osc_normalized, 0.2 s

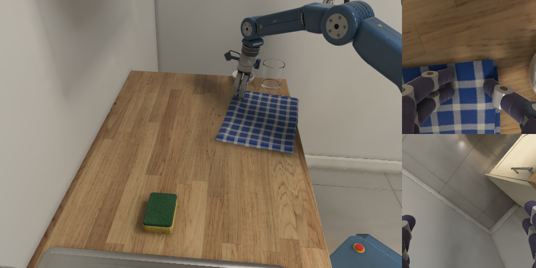R 693 -256 228, -2 7 -100, 5 100 7, 126, tips 0 -75 146, 12 74 147, -12 74 147. L 720 212 21, 8 6 -100, 45 -89 -2, 34, tips 0 26 145, 12 -25 147, -12 -25 147. Camera -14 1048 646, 60 -53 -60, -65 -76 2

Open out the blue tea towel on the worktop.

[0.000, 0.000, 0.000, 0.000, 0.000, 0.000, -1.00, 0.000, 0.000, 0.000, 0.000, 0.000, 0.000, 0.000, 0.000, 0.000, 0.005, 0.001, -0.008, 0.000, 0.000, 0.000, 0.45, 0.000, 0.000, 0.000, 0.000, 0.000, 0.000, 0.000, 0.000, -0.007]
